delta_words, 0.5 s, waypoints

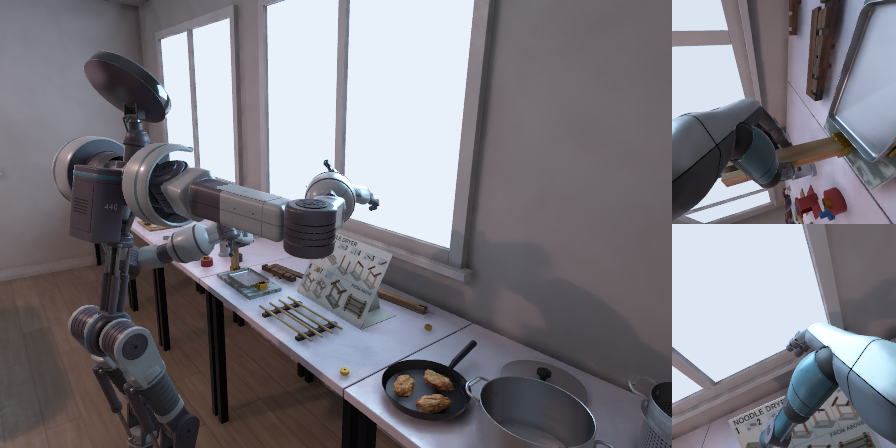R 65 339 1563, -18 56 81, 98 0 21, 119, tips 22 -21 148, 30 137 149, 6 137 151. L -453 616 1900, -54 51 66, -77 0 -63, 25, tips 21 -35 153, 29 -80 155, 6 -80 154. Base. Camera 1577, 1 26 97, 100 -3 0

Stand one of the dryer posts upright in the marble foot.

R right 1 up 1 close 1t500500500i500500501m500499501 L right 2 up 2 near 4 tipaway 0 open 5t500504500i500495500m500496500 B500500499
